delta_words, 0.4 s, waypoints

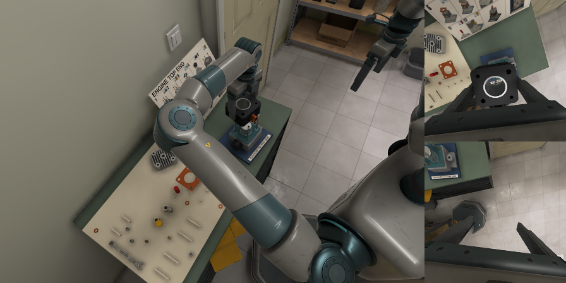R 525 661 648, 0 100 0, 79 0 62, 128. L 71 728 585, 0 100 0, 74 1 68, 104. Base. Camera 988, -6 86 52, 100 6 0

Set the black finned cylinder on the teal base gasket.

R right 1 L right 25 down 22 away 16 ccw 7 close 10 B500500500
